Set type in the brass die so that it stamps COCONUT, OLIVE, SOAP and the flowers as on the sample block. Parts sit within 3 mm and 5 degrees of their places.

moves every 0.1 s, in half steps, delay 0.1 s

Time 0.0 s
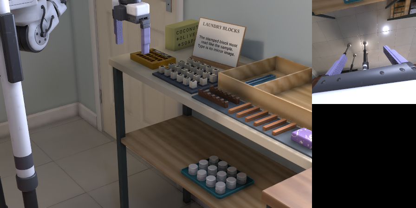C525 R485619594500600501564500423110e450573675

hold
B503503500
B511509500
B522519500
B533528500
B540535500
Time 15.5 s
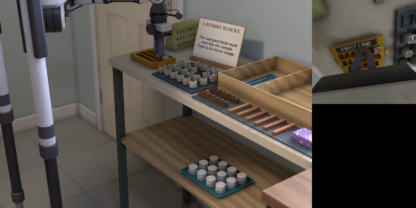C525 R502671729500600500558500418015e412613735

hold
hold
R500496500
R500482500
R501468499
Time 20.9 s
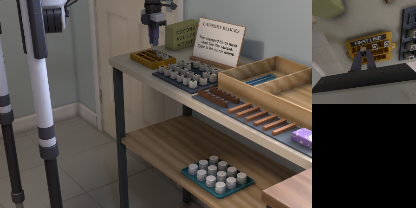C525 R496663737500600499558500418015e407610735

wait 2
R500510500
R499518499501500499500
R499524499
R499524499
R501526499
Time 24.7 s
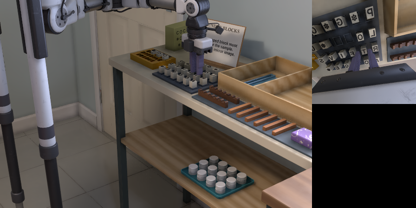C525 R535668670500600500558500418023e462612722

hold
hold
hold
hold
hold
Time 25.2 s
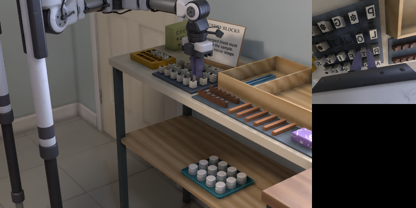C525 R535670670500600500558500418015e462613722

R500496500
R499478499
R500456500
R495446509
R488454519
R477472538e468494517
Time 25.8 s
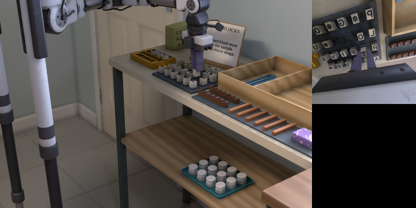C525 R534663670500600500558500418015e462609723

R468490557
R454500582
R442500598
R436500612
R433500615
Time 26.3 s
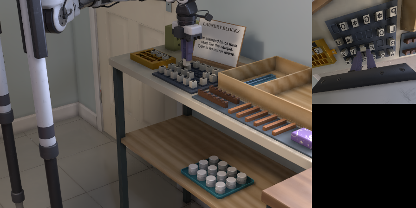C525 R525660687500600500558500418015e447608730

R433500617
R432500619e399508515
R432500619
R432502616
R435502613
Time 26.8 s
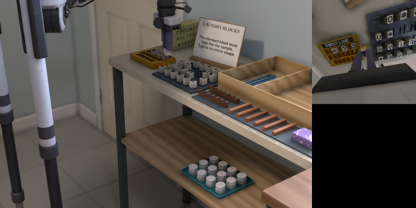C525 R508660716500600499558499418015e420610735

R439504609
R448506592
R459508573503500500500
R472510550
R483512531
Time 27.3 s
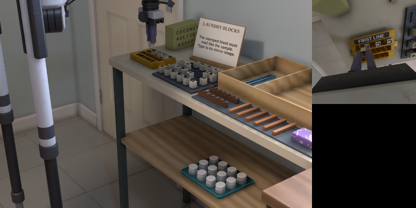C525 R493661741500600500558500418015e404610734

R491510513
hold
R500500500
hold
hold
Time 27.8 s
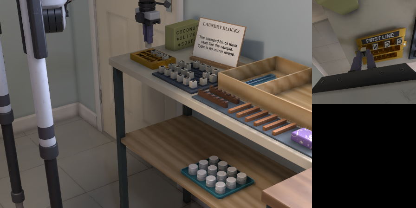C525 R490663745500600500558500418015e402611734

hold
R500510500
R499520499
R499524499
R499522499
R500524500
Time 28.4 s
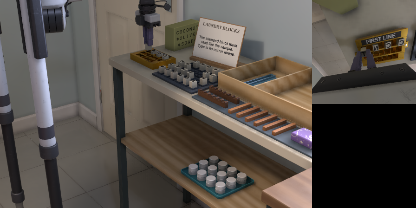C525 R490666745500600500558500418015e402612734

R500526500500498500510
R500518500500498500508
R500508500
hold
R500498500
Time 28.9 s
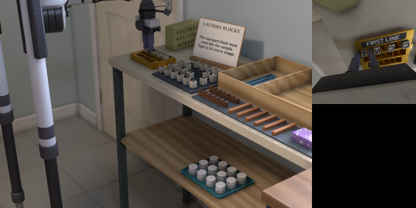C525 R490670745500600500559500419025e401614734

R500482500
R501468499e504490501
R509460492e511488502
R520464483
R538478467
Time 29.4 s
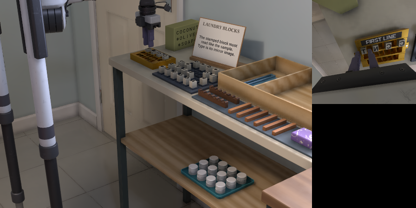C525 R491665744500600500559500419023e402613734

R558492450
R578500433
R587500422
R591500418497502500500
R593500419
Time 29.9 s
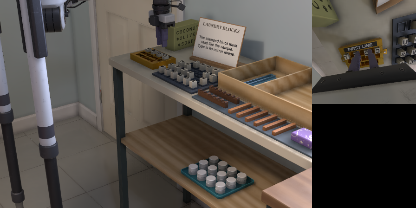C525 R507663731500600501559501419023e417610735

R593502419
R592504421e601508480
R582506428501500499500
R570510439
R548512457
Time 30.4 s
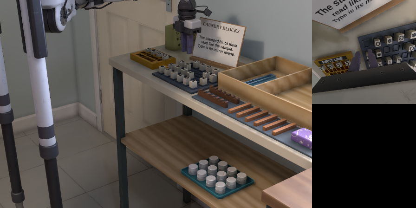C525 R530663711500600500558500418023e443611731

R530514473
R513510488
hold
hold
R500500500
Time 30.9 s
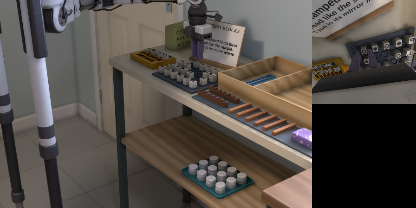C525 R537666705500600500558500418023e451612728

R500502500
R499512499
R496522499
R496524499
R497520500500500500477
hold
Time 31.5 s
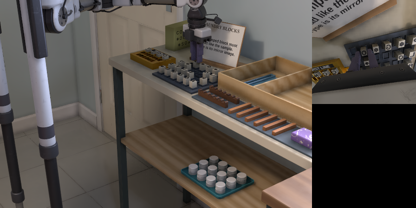C525 R536669704500600500558500418023e450613728

hold
R500500500
R500496500
R500478500
R497456503
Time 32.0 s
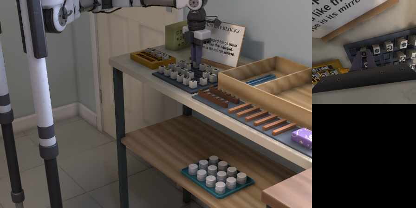C525 R536670704500600500558500418015e450614728

R481446512
R461452526
R429472547
R406490564
R392504573e382512524
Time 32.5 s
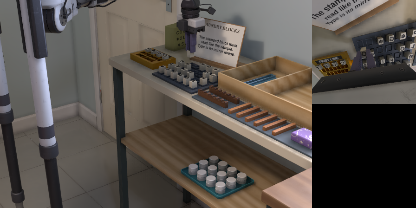C525 R529660709501600500558500418015e442608731

R392510570
R416514556
R441516539
R470512519
hold
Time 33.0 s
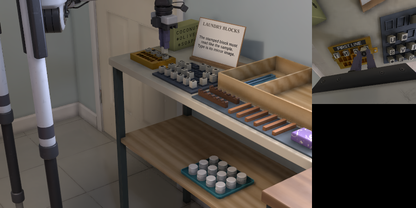C525 R506662724501600500558500418015e417611735

hold
hold
hold
R501510501
R503518503500498500500
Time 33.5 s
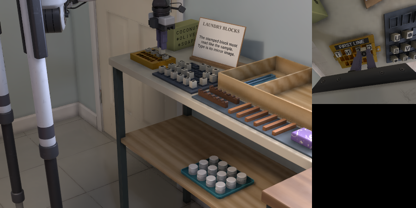C525 R504663725500600500558500418015e415611735

R501524501
R501522501
R500518500
R500514500500500500510
R500510500500500500508
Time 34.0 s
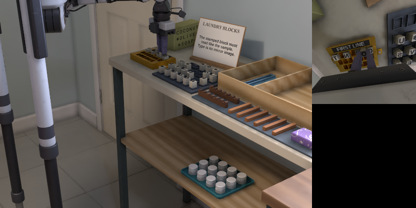C525 R505668726500600500559500419015e416614735

hold
hold
hold
hold
R500496500
R500482500
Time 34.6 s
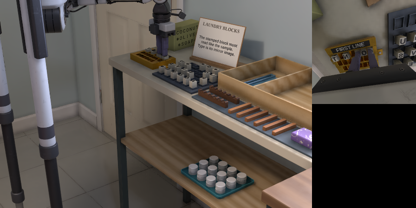C525 R505669726500600500559500419023e416614735

R501470499
R508468491
R516476479
R533486457
R547494438
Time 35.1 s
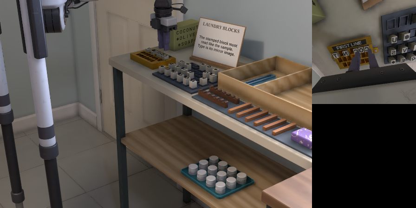C525 R507663723500600500559500419023e417611735

R563500417e579502492
R572502406e591504487
R578500400e604504480
R578500400
R578500400500502500500
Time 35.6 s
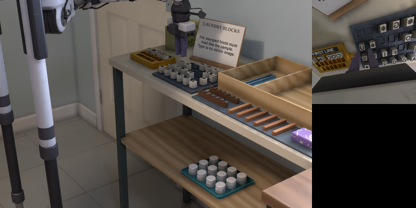C525 R524663701500600500559500419023e438611733

R573504402
R568506411
R558510426499500499500
R541514448
R524516467
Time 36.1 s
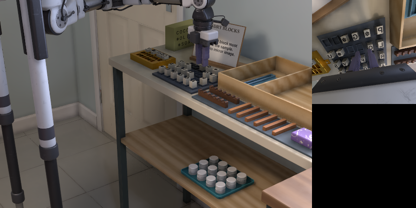C525 R541664679500600500558500418023e462610723

R512512484
hold
hold
hold
R501510501
R503520503
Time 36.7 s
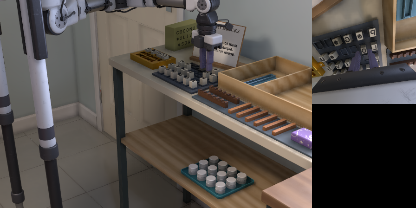C525 R543666676500600500558500418023e466611720

R501524501
R500518500500500500477
R500510500
hold
hold
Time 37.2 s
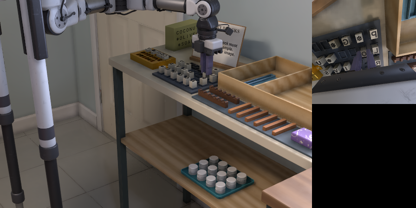C525 R544670676500600500558500418015e466613720

R500498500
R500478500
R499456501
R493446507
R484452518e484482512
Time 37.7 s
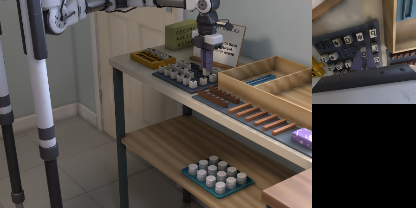C525 R543665676500600500558500418015e466611720

R471470539e464492522
R458490556e448500529
R442500574e426504538
R432500589e408506541
R424500598
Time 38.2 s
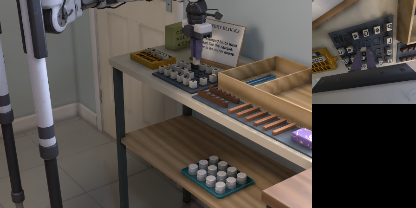C525 R533660689500600500558500418015e455609726

R423500602
R421502601
R422502600
R422502600
R427504598
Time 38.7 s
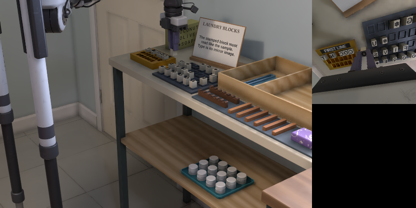C525 R513660715500600499558499418015e429610734

R436506585e426512502
R447508568e442514499
R463512548e459510498
R478514531e472504499
R491508513
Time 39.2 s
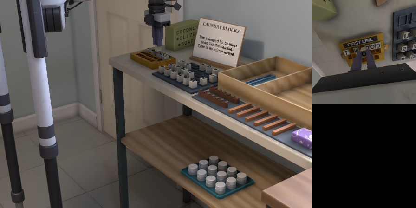C525 R500662732500600499558499418015e411612735

hold
hold
hold
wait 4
R500510497501500499500
R500520497
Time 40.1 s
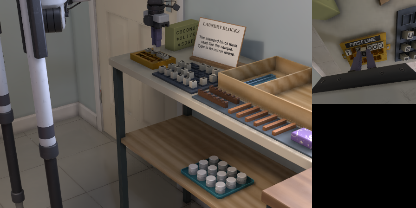C525 R499663733500600500558500418015e410612735

R500524500
R501520501500498500500
R500518500
R500516500500500500510
R500510500500500500508
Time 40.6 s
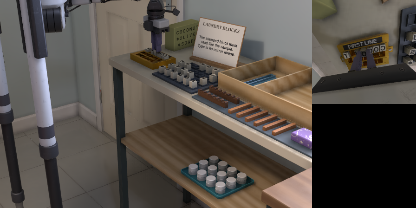C525 R499668733500600500558500419015e409614735

hold
hold
hold
hold
R500496500
R500482500
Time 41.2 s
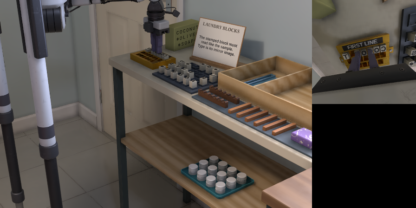C525 R499669733500600500559500419023e409615735

R503470497
R515468484
R529476464
R553486440
R572496419
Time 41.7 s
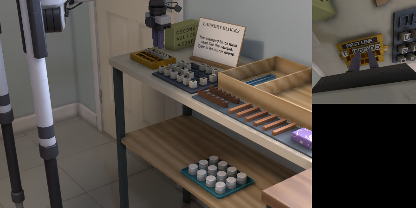C525 R502663730500600500559500419023e413612735

R582506404e596504494
R579512407e596512489
R563516425
R544516451500502500500
R523512475
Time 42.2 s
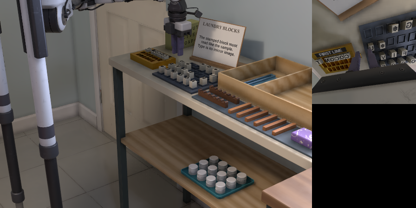C525 R520664709500600500558500419023e434612733

R508504491
hold
hold
hold
R499512499
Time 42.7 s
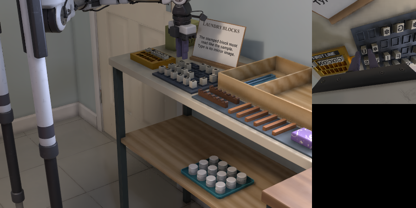C525 R523666706500600500558500418023e438613732

R497522497499500499500
R496524499
R497518500500500500477
R500510500
hold
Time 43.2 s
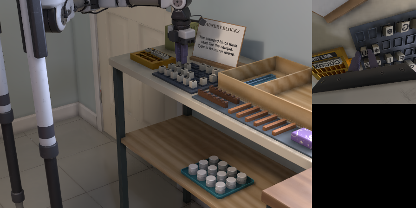C525 R522670705500600500558500418023e437615732

hold
hold
hold
R500496500
R500478500
R499456501
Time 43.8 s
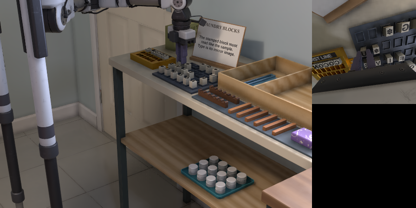C525 R523670705500600500558500418015e437615732

R489446512
R475454528
R454472558
R437490580
R424498595e406508510
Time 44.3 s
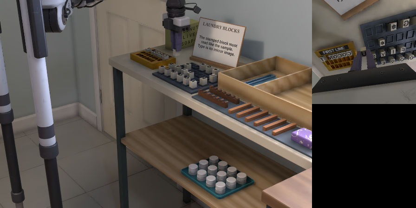C525 R516660713500600500558500418015e431610734

R421502598
R422506597
R428510591
R443514567
R463516545
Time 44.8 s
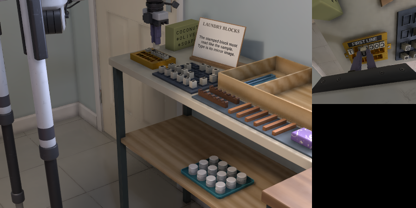C525 R497661737500600500558500418015e409611735

R483510522
hold
hold
hold
R499510499500498500500
R499520499
